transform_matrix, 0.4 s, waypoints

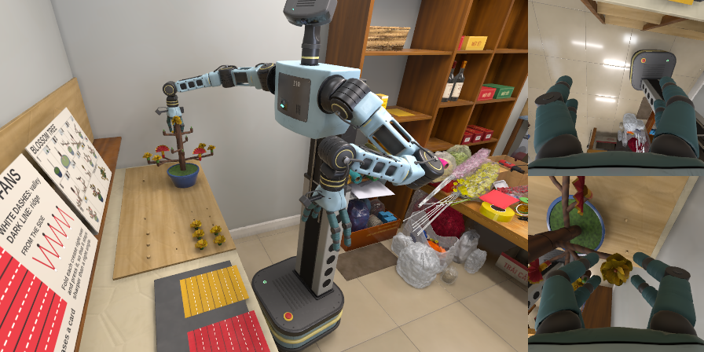R 412 -644 268, 0 0 -100, 12 -99 0, 44, tips 18 -30 131, 19 30 131, -19 30 130, -19 -31 130. L 260 396 286, 0 0 -100, 0 -100 0, 112, tips 19 66 131, 19 -66 131, -19 -66 131, -19 66 131. Base. Camera 692 820 751, -44 -77 -47, -87 49 2
right matrix: 0.992 0.124 0.001 0.412 0.124 -0.992 0.001 -0.644 0.001 -0.001 -1.000 0.268; gripper: 0.044; thumb: 0.018 -0.030 0.131; index: 0.019 0.030 0.131; middle: -0.019 0.030 0.130; ring: -0.019 -0.031 0.130
left matrix: 1.000 0.000 -0.002 0.260 0.000 -1.000 0.000 0.396 -0.002 0.000 -1.000 0.286; gripper: 0.112; thumb: 0.019 0.066 0.131; index: 0.019 -0.066 0.131; middle: -0.019 -0.066 0.131; ring: -0.019 0.066 0.131
base: 0.000 0.000 0.000

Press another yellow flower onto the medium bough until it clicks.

right matrix: 0.977 0.213 0.003 0.413 0.213 -0.977 0.001 -0.628 0.003 0.000 -1.000 0.364; middle: -0.019 0.030 0.131; ring: -0.019 -0.030 0.131
left matrix: 1.000 0.000 -0.002 0.260 0.000 -1.000 -0.002 0.396 -0.002 0.002 -1.000 0.286
